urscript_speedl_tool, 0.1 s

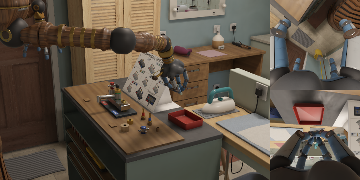R 227 691 1879, 33 92 22, 18 -29 94, 8, tips 0 -13 179, 14 0 179, 0 15 179, -14 0 178. L -577 601 2293, 0 100 0, 43 0 -90, 195, tips 0 110 179, 110 0 179, 0 -110 179, -110 0 179. Base. Camera 884, 0 35 94, 100 1 0

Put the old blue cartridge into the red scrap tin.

speedl(in_tool([-0.148, -0.063, 0.176, -0.19, -0.17, -0.07]), a=5) # right
rq_move(255) # right
set_thumb([0.000, 0.000, 0.000]) # right
set_index([0.000, 0.000, 0.000]) # right
set_middle([0.000, 0.000, 0.000]) # right
set_ring([0.000, 0.000, 0.000]) # right
speedl(in_tool([0.000, 0.000, 0.000, 0.00, 0.00, 0.00]), a=5) # left
rq_move(0) # left
set_thumb([0.000, 0.000, 0.000]) # left
set_index([0.000, 0.000, 0.000]) # left
set_middle([0.000, 0.000, 0.000]) # left
set_ring([0.000, 0.000, 0.000]) # left
set_base([0.000, 0.000, 0.00])
